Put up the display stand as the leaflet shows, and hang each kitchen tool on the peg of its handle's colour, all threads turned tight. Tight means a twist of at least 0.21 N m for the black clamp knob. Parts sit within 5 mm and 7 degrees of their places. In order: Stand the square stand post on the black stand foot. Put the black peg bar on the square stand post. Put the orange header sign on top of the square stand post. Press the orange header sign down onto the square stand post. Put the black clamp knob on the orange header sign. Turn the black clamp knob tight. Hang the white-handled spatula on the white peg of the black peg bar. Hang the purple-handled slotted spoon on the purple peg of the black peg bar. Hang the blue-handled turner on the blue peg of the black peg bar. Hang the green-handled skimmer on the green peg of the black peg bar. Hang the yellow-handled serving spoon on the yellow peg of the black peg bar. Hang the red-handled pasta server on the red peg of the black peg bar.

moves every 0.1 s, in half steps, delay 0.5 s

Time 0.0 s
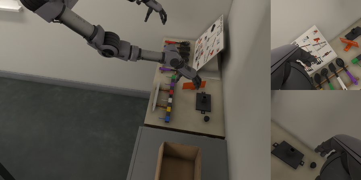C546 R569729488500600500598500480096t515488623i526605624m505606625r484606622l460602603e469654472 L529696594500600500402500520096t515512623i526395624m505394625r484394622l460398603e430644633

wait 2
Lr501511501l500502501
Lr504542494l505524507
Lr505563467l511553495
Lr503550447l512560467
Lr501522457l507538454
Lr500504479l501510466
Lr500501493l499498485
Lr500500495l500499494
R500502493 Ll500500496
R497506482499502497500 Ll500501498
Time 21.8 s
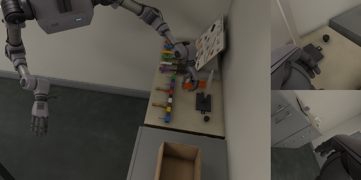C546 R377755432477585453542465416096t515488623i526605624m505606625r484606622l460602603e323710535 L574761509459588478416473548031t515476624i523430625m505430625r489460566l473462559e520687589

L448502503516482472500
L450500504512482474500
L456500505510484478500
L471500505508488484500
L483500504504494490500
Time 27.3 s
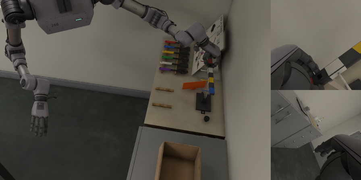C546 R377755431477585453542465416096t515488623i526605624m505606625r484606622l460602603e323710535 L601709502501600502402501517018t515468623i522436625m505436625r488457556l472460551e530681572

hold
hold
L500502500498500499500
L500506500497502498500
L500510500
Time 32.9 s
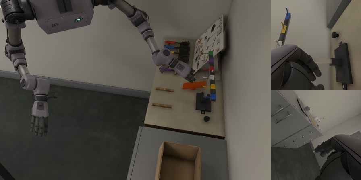C546 R377755432477585453542465416096t515488623i526605624m505606625r484606622l460602603e323710535 L582755521573567514467517593018t515469624i522436625m505436625r489460565l473462559e502694602

hold
hold
hold
L509504501
L519510503
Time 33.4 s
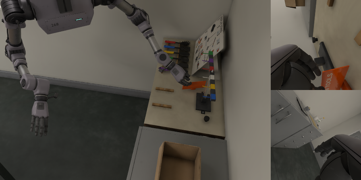C546 R377755432477585453542465416096t515488623i526605624m505606625r484606622l460602603e323710535 L581764526581558510487501599022t515472624i522435625m505434625r489460566l473462559e502694603

L531516503
L540522504
L537522505
L530520505t500498500i500501500m500502500
L518514505t500496500
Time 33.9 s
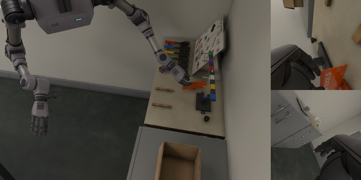C546 R377755431477585453542465416096t515488623i526605624m505606625r484606622l460602603e323710535 L582765527581558511487500599022t515472624i522435625m505434625r489460566l473462559e503694602

L512508503t501485496i499506498m500507497r500500498l500500498
L506504502t500499500i500502500m500501500r500500501l500500501
Lt501493498i500503499m500504499r500500499l500500499
Lt499507502i500497501m500498502r500500501l500500501
Lt500501500i500499500m500500501
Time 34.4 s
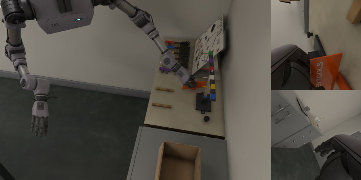C546 R377755431477585453542465416096t515488623i526605624m505606625r484606622l460602603e323710535 L591771528581557511487500599020t515470624i522435625m505436625r489460566l473462559e508694596

Lt501489497i500506499m500506498r500500499l500500499
Lt500500501i500501501m500503500r500500501l500500501
Lt499500502i500502501m500504501
Lt499503502i500502501m500502501r500500501l500500501
Lt500498501i500505500m500505500
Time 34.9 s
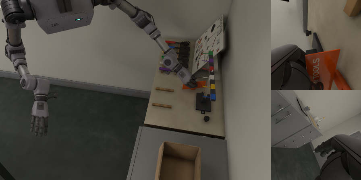C546 R377755431477585453542465416096t515488623i526605624m505606625r484606622l460602603e323710535 L592771528581558511487500599012t515465623i522438625m505439625r489460565l473462559e509694595

Lt500495500i500505500m500505500
Lt500495500i500505500m500505500
Lt500499500i500505500m500500499
Lt502486495i500506497m500506496r500500499l500500499
Lt504471486i499512494m500513492r500500497l500500497
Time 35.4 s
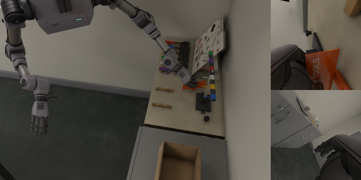C546 R377755431477585453542465416096t515488623i526605624m505606625r484606622l460602603e323710535 L592771528581558511487500599006t515463624i521441625m505444625r489460566l473462560e509694595

Lt506459476i499518490m500519489
Lt506462477i498519490r500500497l500500497
Lt506463478m500519489r500500497l500500498
L500494500r500500497l500500498
L498484499498500499500r500500497l500500498
